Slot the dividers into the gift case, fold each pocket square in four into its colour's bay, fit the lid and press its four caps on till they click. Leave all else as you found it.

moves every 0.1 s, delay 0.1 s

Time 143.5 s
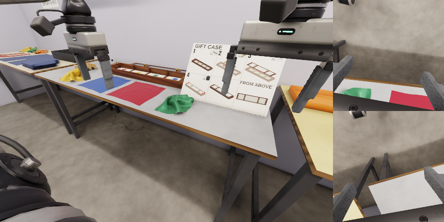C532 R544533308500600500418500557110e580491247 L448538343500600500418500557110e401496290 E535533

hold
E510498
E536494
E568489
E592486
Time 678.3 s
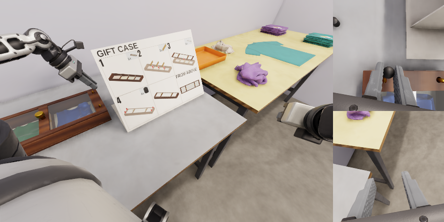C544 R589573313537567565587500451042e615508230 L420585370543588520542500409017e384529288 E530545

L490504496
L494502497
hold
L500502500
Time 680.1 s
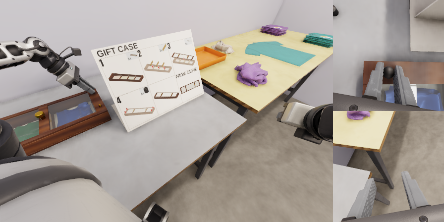C544 R589573313537567565587500451042e615508230 L417590369543588520542500409017e384529287 E530545

L501504501
L501505500
L501506500
L501507500
hold
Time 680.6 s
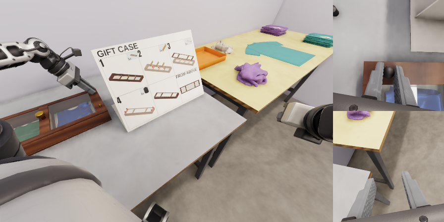C544 R589574313537567565587500451042e615508230 L417591369543588520542500409017e384529288 E530545

hold
hold
L501505501499501501509
L500503501
L500500500500500500500
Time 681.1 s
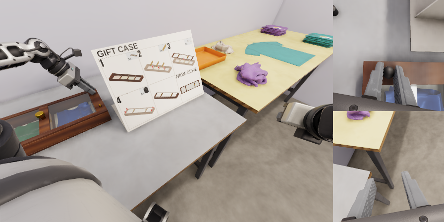C544 R589574313537567565587500451042e615508230 L418591369543588519541500409018e384529288 E530545

L499499500
hold
L499498500
L499497500
L499496500
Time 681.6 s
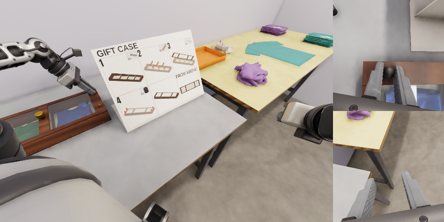C544 R589573313537567565587500451042e615508230 L418591368543588519541500409018e384529287 E530545

L499495500
L500495500
L500495500
L500495500
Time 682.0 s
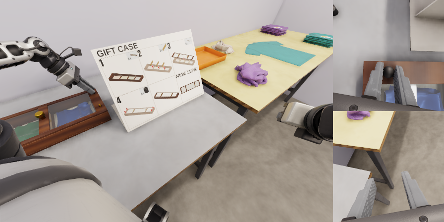C544 R589573313537567565587500451042e615508230 L417590369543588519542500409018e384529287 E530545

hold
hold
hold
hold
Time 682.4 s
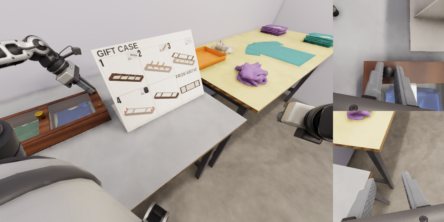C544 R589573313537567565587500451042e615508230 L417589369543588519542500409018e384529287 E530545

L500498500500500500507
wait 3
L500498500500500500512
hold
hold
L500501499500500500500
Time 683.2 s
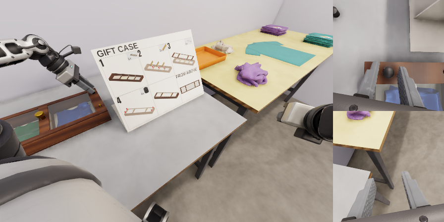C544 R589573313537567565587500451042e615508230 L417588369543588519542500409029e384529287 E530545

L500497500500500500503e499504500
L500490501
L500486503500500500503
L500487506
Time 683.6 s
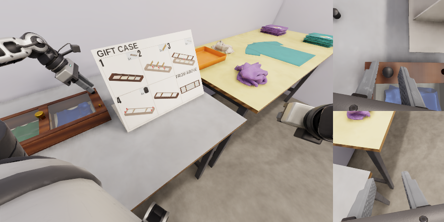C544 R589574313537567565587500451042e615508230 L417586369543588520542500409036e384530287 E530545

L501490511500497500500
L501494517501492499500
L501499522501488499500
L501502526501487499500
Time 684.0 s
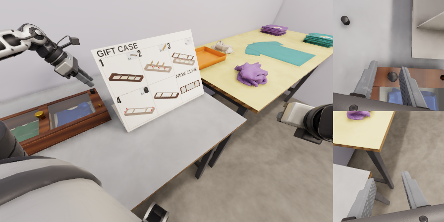C544 R589573313537567565587500451042e615508230 L418582375542588524549500413035e386531291 E530545

L502504529501487499500
L502505529501487498500
L502506528501487498500
L502507527502487499500
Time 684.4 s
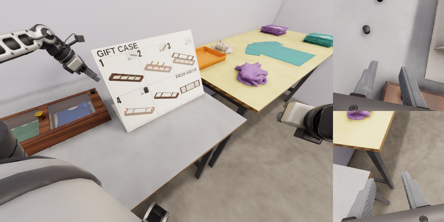C544 R589573313537567565587500451042e615508230 L418584387538586532565499424035e390533299 E530545

L503509524502488499500
L504510521501490500500
L505512518500492500500
L506513515501493500500
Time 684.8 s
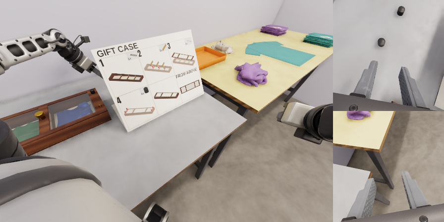C544 R589573313537567565587500451042e615508230 L420588398533586540577500436035e395535305 E530545

L506513514501492500500
L506513513501492500500
L507514513501493500500
L507515513500493500500
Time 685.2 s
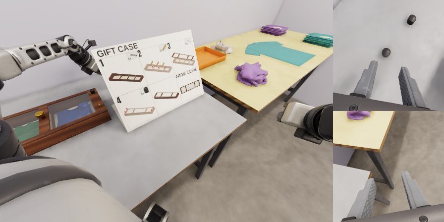C544 R589573313537567565587500451042e615508230 L423594404529585544584500445035e398537309 E530545

L506511510500494500500
hold
hold
L500500500
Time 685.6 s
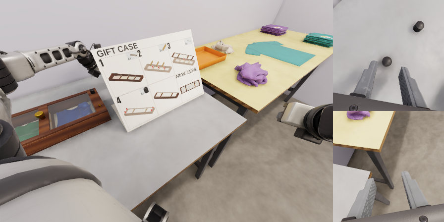C544 R589573313537567565587500451042e615508230 L425597407526585546587500451035e400539311 E530545

hold
L500500500
L500502501
L501505504
L502508506500500500496
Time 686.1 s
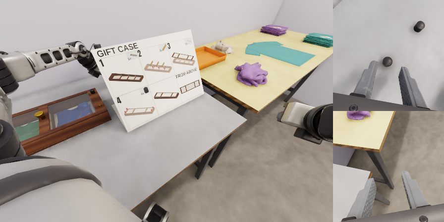C544 R589573313537567565587500451042e615508230 L425599408526585546587500451035e402539312 E530545

L501509507
L501508506
L502507505
L503507505
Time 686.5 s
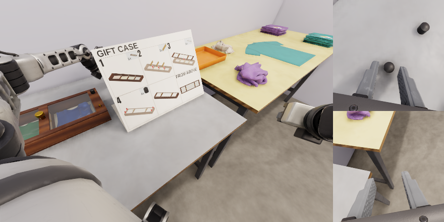C544 R589573313537567565587500451042e615508230 L425602411526585546587500451031e405541315 E530545

L502508505
L502506503
hold
hold
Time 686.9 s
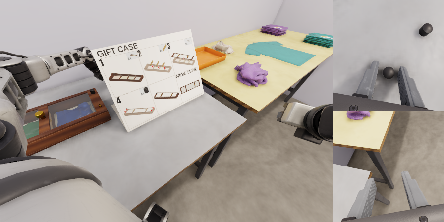C544 R589573313537567565587500451042e615508230 L426605412526585546587500451031e407543316 E530545

L499500500500500500490
hold
hold
hold
L500500500500500500489
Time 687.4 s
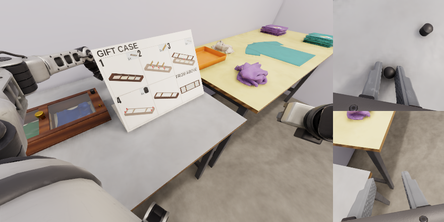C544 R589573313537567565587500451042e615508230 L426605412526585546587500451021e407543316 E530545

hold
L500500500500500500491
L500500500500500500491
L500500500500500500492
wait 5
L500491498
L498482496
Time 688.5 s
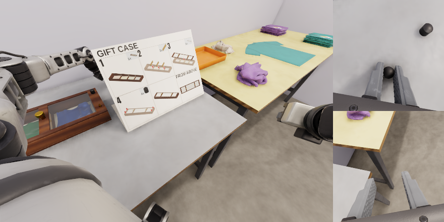C544 R589573313537567565587500451042e615508230 L426604412526585546587500451017e406542316 E530545

L493476491500501500500
L490475487500503499500
L488475485500503499500
L488475483500503500500
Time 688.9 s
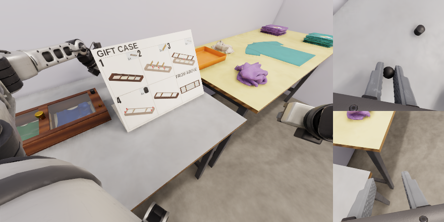C544 R589573313537567565587500451042e615508230 L423594408527585546586500449017e399538310 E530545

L488477481500503500500
L489480479500503500500
L490484475499504500500
L491487472499505500500
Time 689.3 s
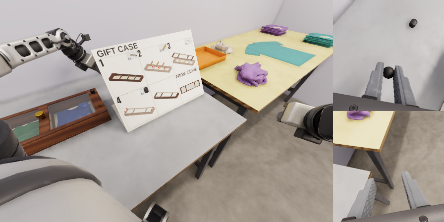C544 R589573313537567565587500451042e615508230 L418584399529585545584500445017e392534301 E530545

L492490468500506500500
L493492466500506499500
Re500500500 L493494465500505499500e485495469
L495496465499505500500
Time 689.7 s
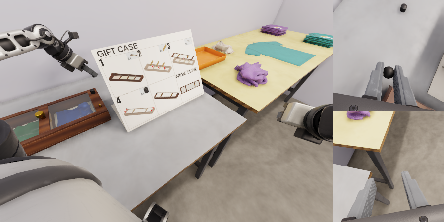C544 R589573313537567565587500451042e615508230 L414580384533585542579500438017e384530288 E530545

L498497466499505500500
L500498467499505500500
L503500470500505500500
L507502472500504500500
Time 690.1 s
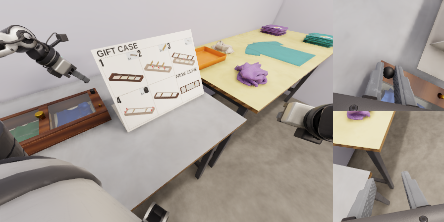C544 R589573313537567565587500451042e615508230 L414578369535585539574500433017e381528276 E530545

L512504474
L514505476499502499500
L515505477500503499500e498500485
L516506477500503500500e498500484
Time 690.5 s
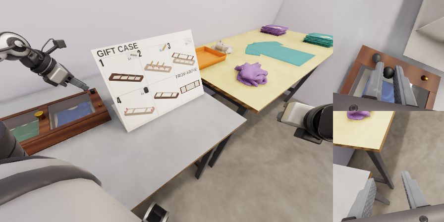C544 R589573313537567565587500451042e615508230 L419580358537585538571500430017e379526267 E530545

L517506477500503500500
L516506477499503500500
L516505477500503500500
L515505478500503500500
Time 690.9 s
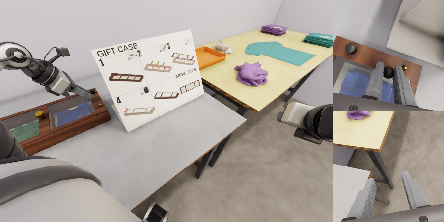C544 R589573313537567565587500451042e615508230 L426583348539585536568500427017e379524261 E530545

L509503487
L503502496
hold
hold
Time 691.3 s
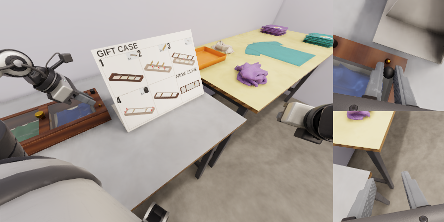C544 R589573313537567565587500451042e615508230 L430584343540585535567500425017e379524259 E530545

L504501504
L508503507
L509504508
L509504507
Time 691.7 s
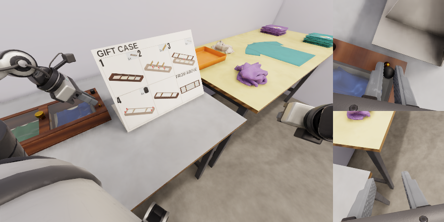C544 R589573313537567565587500451042e615508230 L432585345540585535567500425017e379524263 E530545

L505502504
L502501502
L500501500
L500503500
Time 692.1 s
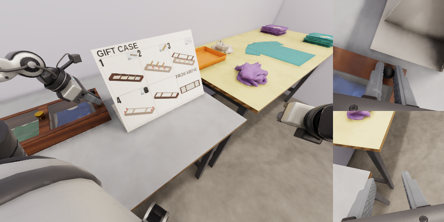C544 R589573313537567565587500451042e615508230 L434586347540585535567500425017e379524265 E530545

L500504500
L500504500
L500504500
L500504500
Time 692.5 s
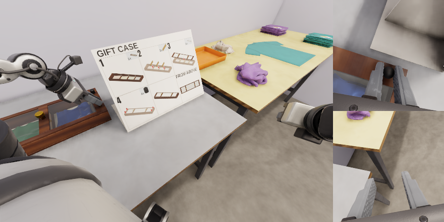C544 R589573313537567565587500451042e615508230 L434588347540585535567500425017e379524265 E530545

hold
hold
hold
L500502500
L500503500
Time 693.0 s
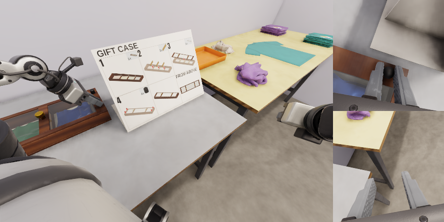C544 R589573313537567565587500451042e615508230 L434588347539585535567500425017e379524266 E530545

L500504500e499504499
L500504500
L500503500
L501503500
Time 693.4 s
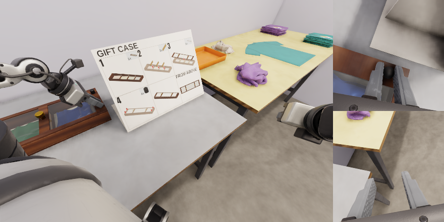C544 R589573313537567565587500451042e615508230 L434590347540585535567500425017e379525266 E530545

L501504500
L501505500
L501506501
L501507501
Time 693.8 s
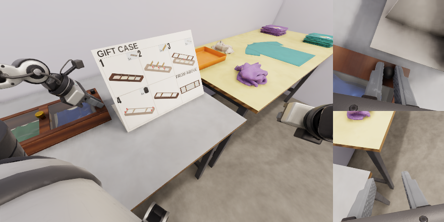C544 R589573313537566565587500451042e615508230 L434590347540585536567500426017e379525266 E530545

hold
hold
hold
L501505501500501500509
L501503501
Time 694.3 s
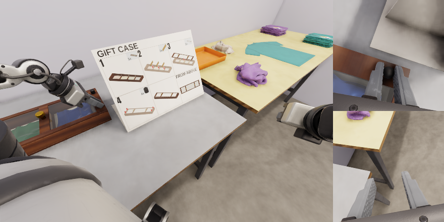C544 R589574313537567565587500451042e615508230 L434591347540584536566500425018e379525266 E530545

L500500500
L500498500
hold
hold
L500497500
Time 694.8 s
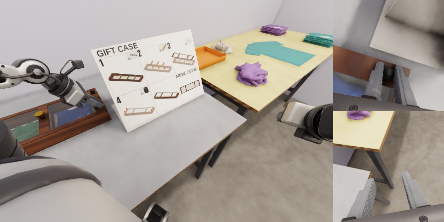C544 R589573313537567565587500451042e615508230 L434591347540585535566500425017e379525266 E530545

L500496500
L500495500500499500500
L500495500
L500495500
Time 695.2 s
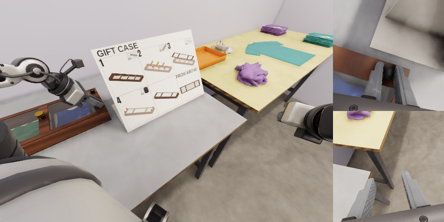C544 R589573313537567565587500451042e615508230 L434590347539585535567500425018e379525266 E530545

L500495500
hold
hold
hold
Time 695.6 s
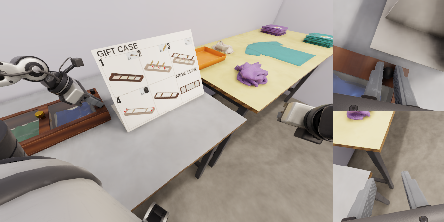C544 R589573313537567565587500451042e615508230 L434589347539585535567500425017e379525265 E530545

L500498499500500500507
hold
L500498500500500500513
hold
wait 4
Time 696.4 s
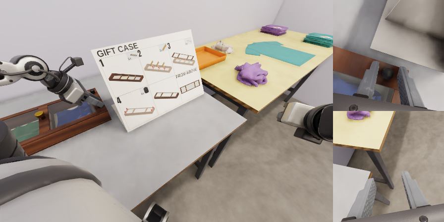C544 R589573313537567565587500451042e615508230 L434588347539585535567500426030e379525266 E530545

L498496499
L494487498501500499500
L491482500501501499505
L490482503
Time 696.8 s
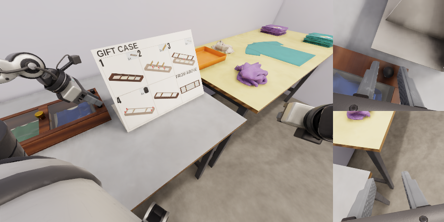C544 R589574313537567565587500451042e615508230 L432585347540584536567500425030e379525263 E530545

L489486509501499499500
L488488516501497498500
L487491521501497498500
L486494526502497499500
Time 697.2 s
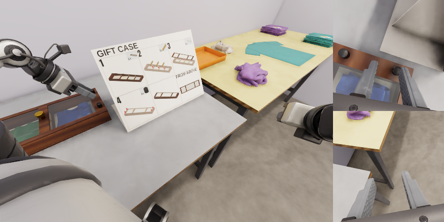C544 R589573313537567565587500451042e615508230 L427578352541583538568500427035e379525265 E530545

L484496529502496499500e501507516
L484497530502496498500e502509519
L485497530502496498500
L486497530502496499500
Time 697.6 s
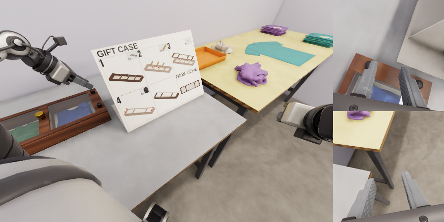C544 R589574313537567565587500451042e615508230 L420577364541581542572500431035e380528272 E530545

L488498531502496499500
L491500531502496499500
L497503531502496499500
L504505531502496498500
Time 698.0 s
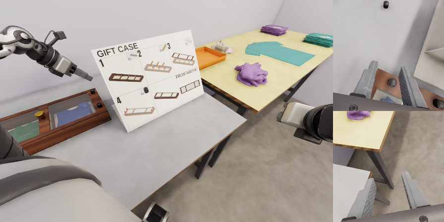C544 R589574313537567565587500451042e615508230 L415576378540579547576500435035e382530283 E530545

L509508532502496498500
L513510532503496499500
L516512532503497499500
L518512531502497498500
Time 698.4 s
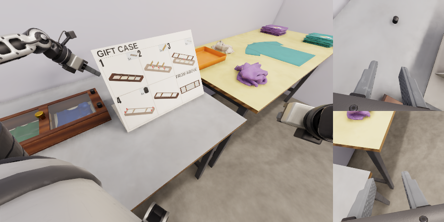C544 R589574313537567565587500451042e615508230 L420580392540576551579500439035e388532295 E530545

L519512530502496498500
L519512528503496499500
L518513525503497499500
L518513522
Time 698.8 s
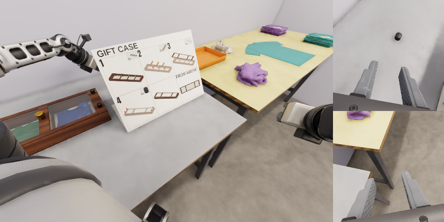C544 R589574313537567565587500451042e615508230 L428585405539573556582500443035e395535305 E530545

L518513519501498500500
L518513516
L518513514
L518514514500499500500
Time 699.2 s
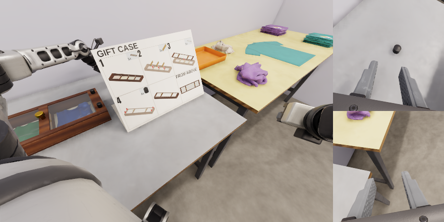C544 R589574313537567565587500451042e615508230 L436591413538573557583500445035e402539313 E530545

L518514514501498499500
L519513513
L514510510
L506505505
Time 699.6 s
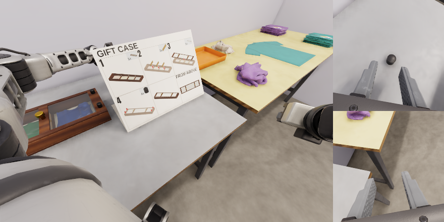C544 R589574313537567565587500451042e615508230 L444597419538572558584499446035e409542319 E530545

hold
hold
hold
L502503502
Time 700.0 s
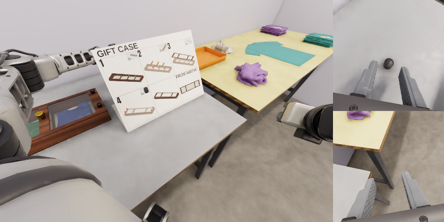C544 R589574313537567565587500451042e615508230 L445598420538572559584500446035e410542319 E530545

L504506505500499500497
L505507506e509501506
L504507506e510501507
L503506506
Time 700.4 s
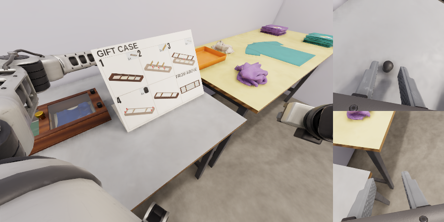C544 R589573313537567565587500451042e615508230 L447601422537572559585500447032e413543321 E530545

L504507505
L503507505
L503506505
L502504503
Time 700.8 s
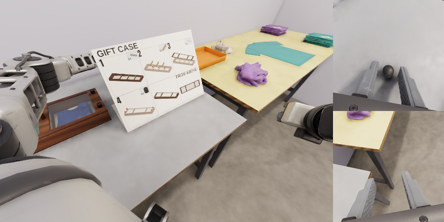C544 R589573313537567565587500451042e615508230 L448604425537572559585500447032e418545323 E530545

hold
hold
L499500500500500500489
hold
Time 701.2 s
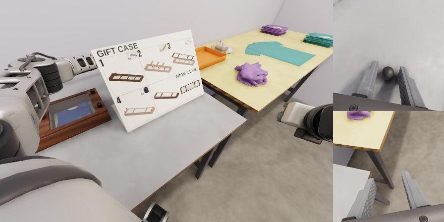C544 R589573313537567565587500451042e615508230 L448604425537572559585500447028e418546323 E530545

hold
hold
L500500500500500501489
hold
